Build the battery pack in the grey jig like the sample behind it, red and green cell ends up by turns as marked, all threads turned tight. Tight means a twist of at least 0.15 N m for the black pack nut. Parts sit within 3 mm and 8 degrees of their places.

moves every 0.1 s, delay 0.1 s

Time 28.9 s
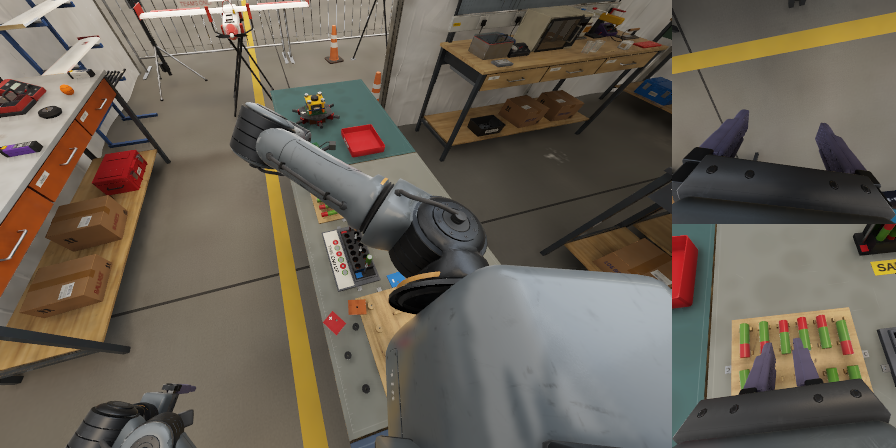C555 R502664420564575515529494404027e469568342 L409678232500600500492500400094e484641187 E415555

R496506512506501496500
R498503506
R499501503501500499500
hold
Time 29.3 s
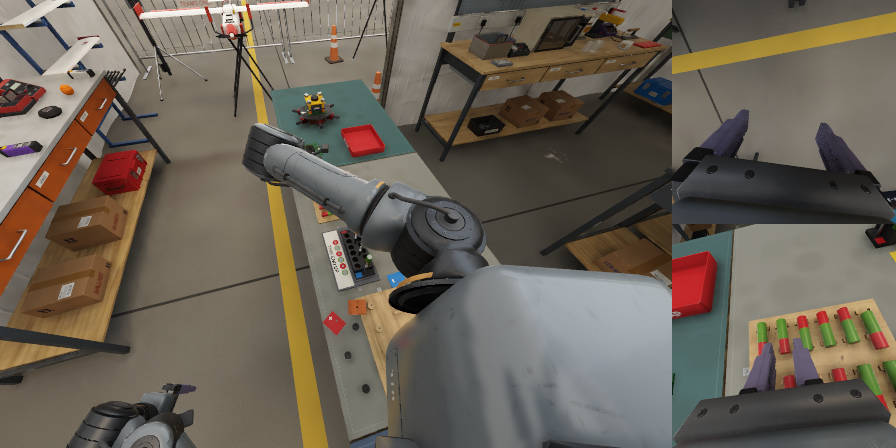C555 R501666425568571519527500404027e470573343 L409678231500600500492500400094e484641187 E415555

hold
hold
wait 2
R504511501500500501500
R507520502
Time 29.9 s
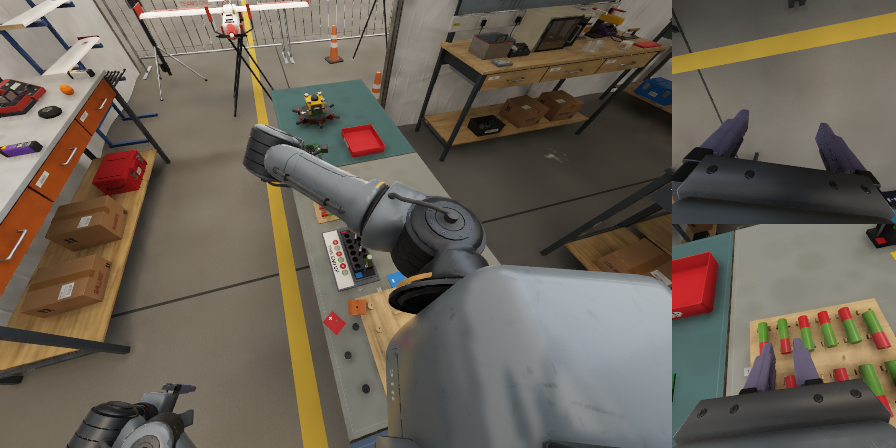C555 R501666425568571519527500404027e470574344 L409678232500600500492500400094e484641187 E415555

R509521502
R508516502
R504509501
hold
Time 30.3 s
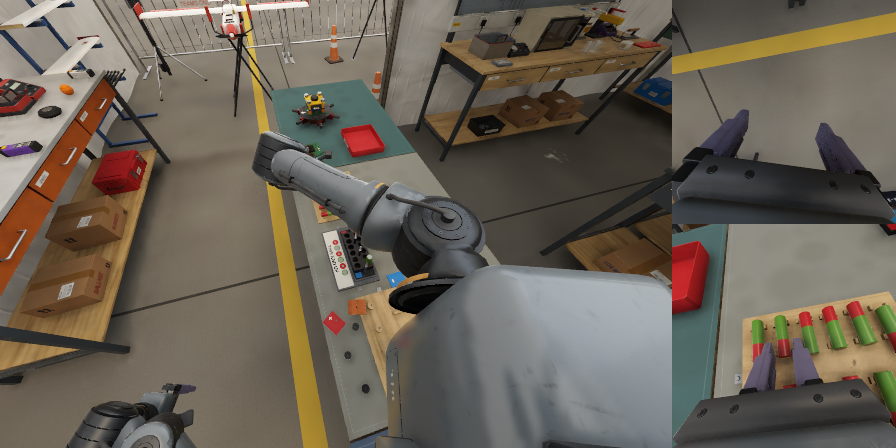C555 R504675426568571519527500404027e473579346 L409678232500600500492500400094e484641187 E415555

hold
R500500500500500500473
hold
hold
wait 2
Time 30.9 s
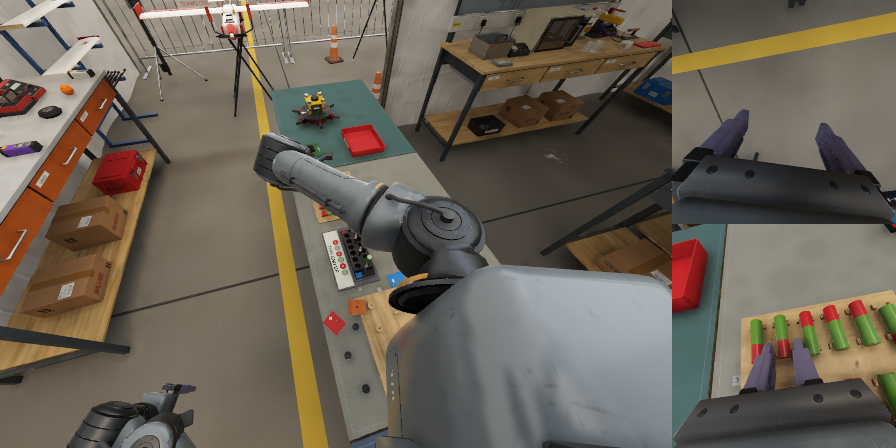C555 R504675426568571519527500404017e473579346 L409678232500600500492500400094e484641187 E415555

hold
hold
hold
R501487500
R501475497499500501500
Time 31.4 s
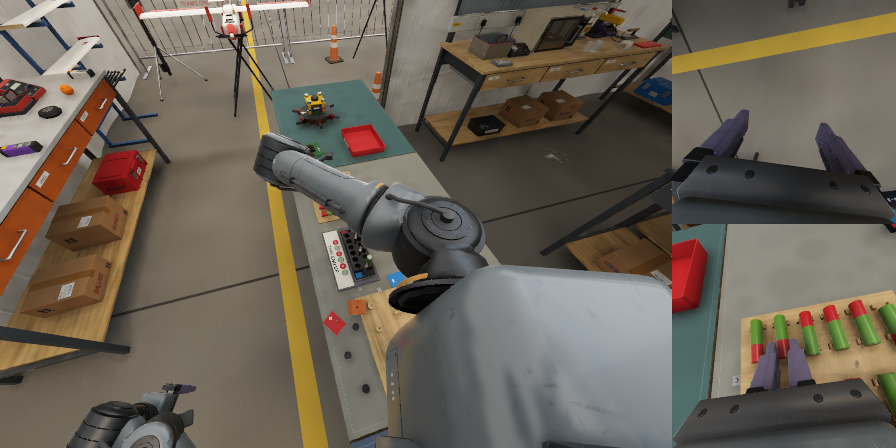C555 R505673426568571519527500404017e472578345 L409678231500600500492500400094e484641187 E415555

R503473487495499506500
R508478475491498510500
R511486468489497512500
R511493467489497513500
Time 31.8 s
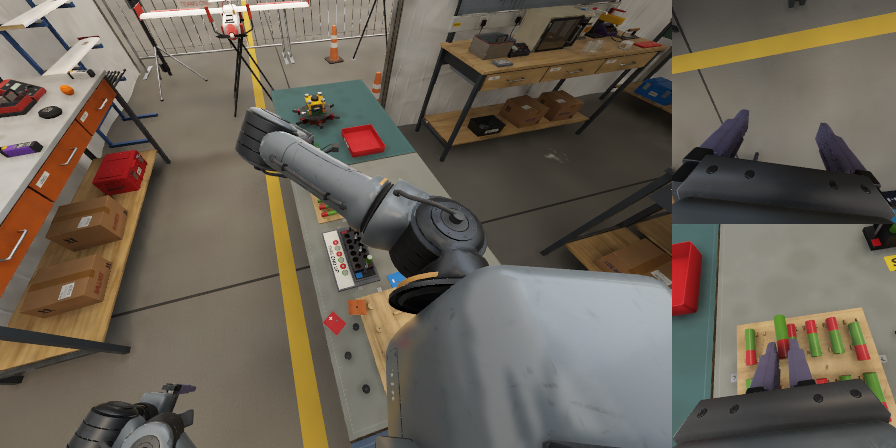C555 R506662419557581512530493405017e467560344 L406677234500600500492500400094e481640189 E415555

R510496467488497513500
R509496466488497513500
R510495466489497514500
R510495466489497514500
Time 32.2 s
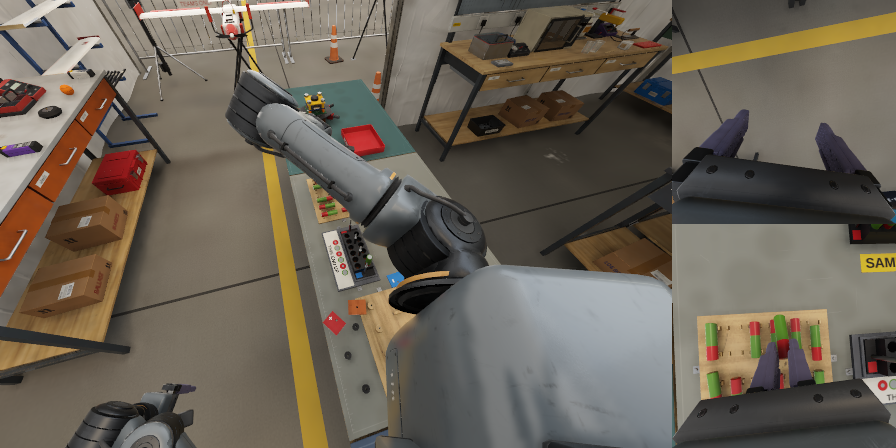C555 R512661402538592500538485409017e473548342 L409678232500600500492500400094e484641187 E415555

R510495467489496514500
R510495467490496515500
R510495466490496515500
R510494466490496514500
